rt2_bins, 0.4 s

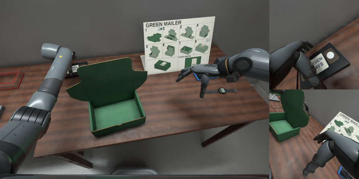R 471 -243 175, -17 20 -97, 76 65 0, 96, tips 17 -13 122, 29 106 123, 6 107 125, -18 107 121. L 724 393 47, -1 0 -100, -96 -26 1, 96, tips 17 28 115, 31 -120 115, 6 -121 116, -19 -121 112. Base. Head 0 54. Camera 123 0 638, 58 0 -81, 0 -100 0

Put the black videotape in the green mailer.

0 128 128 128 128 128 128 0 128 128 128 128 128 128 128 128 128 128 128 128 128 128 107 128 128 128 0 128 128 128 128 128 128 128 128 128 128 128 128 128 128 128 128 128
